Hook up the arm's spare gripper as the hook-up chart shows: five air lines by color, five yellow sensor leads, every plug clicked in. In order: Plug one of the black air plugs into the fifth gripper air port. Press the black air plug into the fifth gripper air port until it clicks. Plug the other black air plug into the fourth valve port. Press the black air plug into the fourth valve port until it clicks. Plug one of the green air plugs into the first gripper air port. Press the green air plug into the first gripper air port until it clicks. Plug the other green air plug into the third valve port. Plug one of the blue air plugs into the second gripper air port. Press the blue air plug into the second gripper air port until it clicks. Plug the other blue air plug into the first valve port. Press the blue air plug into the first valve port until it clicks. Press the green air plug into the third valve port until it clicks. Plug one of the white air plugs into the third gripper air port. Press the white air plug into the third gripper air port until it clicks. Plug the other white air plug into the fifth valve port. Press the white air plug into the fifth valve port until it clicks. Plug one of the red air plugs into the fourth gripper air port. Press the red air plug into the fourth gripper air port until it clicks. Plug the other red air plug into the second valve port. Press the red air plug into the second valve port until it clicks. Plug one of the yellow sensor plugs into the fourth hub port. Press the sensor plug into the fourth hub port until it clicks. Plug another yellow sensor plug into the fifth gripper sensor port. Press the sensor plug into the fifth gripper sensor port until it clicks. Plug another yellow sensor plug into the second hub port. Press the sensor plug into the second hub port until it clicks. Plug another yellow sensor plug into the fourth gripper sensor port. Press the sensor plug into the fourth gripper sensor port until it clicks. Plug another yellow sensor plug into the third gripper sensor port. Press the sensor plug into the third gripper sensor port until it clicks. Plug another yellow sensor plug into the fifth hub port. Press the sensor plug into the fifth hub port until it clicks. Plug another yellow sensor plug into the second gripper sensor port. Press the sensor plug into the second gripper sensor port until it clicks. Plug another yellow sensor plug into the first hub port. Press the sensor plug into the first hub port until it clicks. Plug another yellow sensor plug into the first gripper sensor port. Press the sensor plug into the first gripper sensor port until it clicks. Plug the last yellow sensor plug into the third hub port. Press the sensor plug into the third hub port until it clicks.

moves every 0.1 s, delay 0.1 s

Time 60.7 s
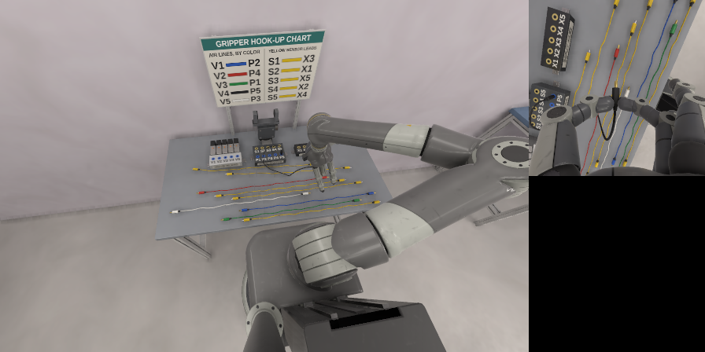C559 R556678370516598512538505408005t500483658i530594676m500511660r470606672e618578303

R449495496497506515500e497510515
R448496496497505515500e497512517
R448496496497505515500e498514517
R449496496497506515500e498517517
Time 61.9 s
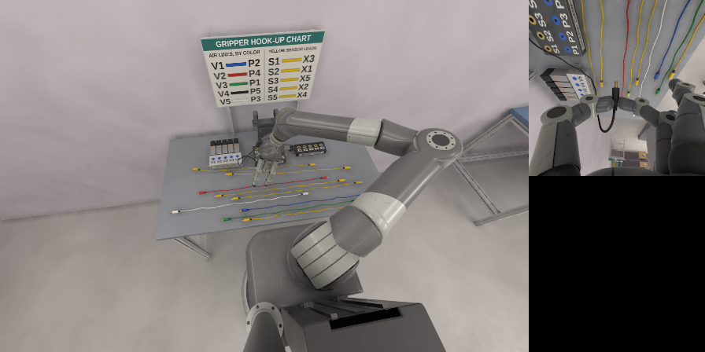C559 R492678376458591502509506401005t500483658i530594676m500511660r470606672e609601331

R463513536499505512500e482538522
R463513536499505512500
R464514536499505512500t500517488m500474482
R465514535499505511500e478537516
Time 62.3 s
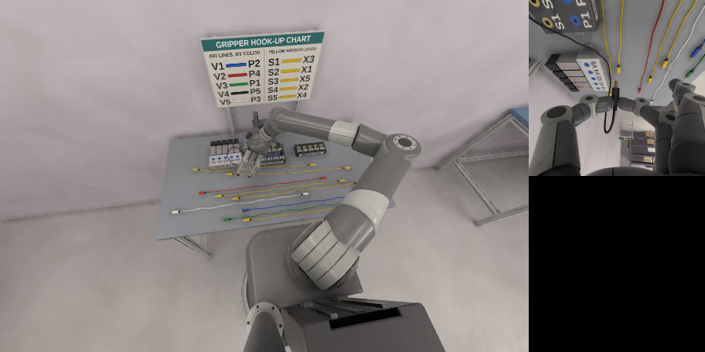C559 R475684391443582502501504400005t500483658i530594676m500511660r470606672e600617341

R468516532499505511500e478538513
R472519527499505510500e481537508
R478523521499504509500
R484527516500504508500
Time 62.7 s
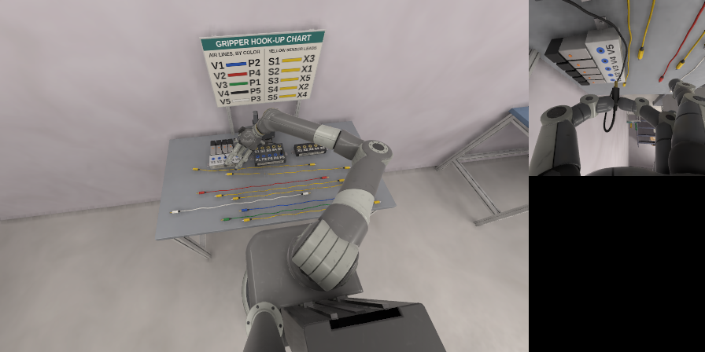C559 R461690405432573504494500400005t500483658i530594676m500511660r470606672e590632347

R489527512500504507500
R492525508500503506500e494518498
R495521505500502504500e496508500
R497514503500502503500e498504500
